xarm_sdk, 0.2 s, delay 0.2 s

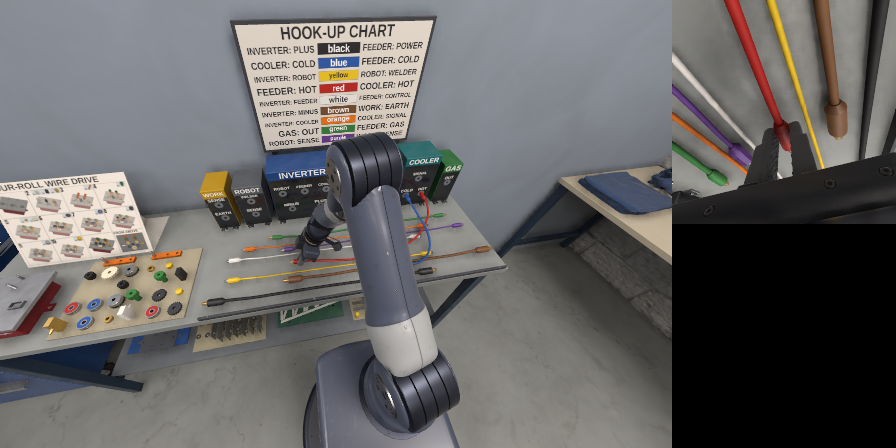R 474 206 37, 0 42 -91, -100 2 1, 15. Base. Head -8 48. Camera 20 143 718, 66 -9 -74, -14 -99 0
arm.set_servo_cartesian([474.4, 206.0, 37.2, 179.7, 24.8, -91.1])
arm.set_gripper_position(117)
base.move(0.0, 0.0, 0.0)
head.move(-8.0, 47.9)

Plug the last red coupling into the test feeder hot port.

arm.set_servo_cartesian([492.6, 163.6, 105.9, 179.7, 24.7, -103.7])
arm.set_gripper_position(0)
base.move(0.1, 0.0, 0.0)
